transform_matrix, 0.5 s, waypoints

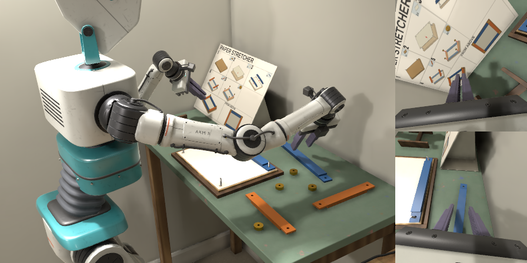R 646 -260 59, 15 56 -81, 97 -26 0, 46. L 575 214 122, 68 10 -72, -55 -57 -61, 6. Base. Camera -365 -1206 771, 49 76 -43, 82 -56 -7
right matrix: 0.211 0.966 0.149 0.646 0.786 -0.259 0.561 -0.260 0.580 -0.001 -0.814 0.059; gripper: 0.046
left matrix: 0.477 -0.551 0.685 0.575 -0.813 -0.573 0.105 0.214 0.335 -0.606 -0.721 0.122; gripper: 0.006
base: 0.000 0.000 0.000

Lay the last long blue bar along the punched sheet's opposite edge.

right matrix: 0.212 0.966 0.150 0.649 0.786 -0.260 0.561 -0.252 0.580 -0.001 -0.814 0.018
left gripper: 0.008
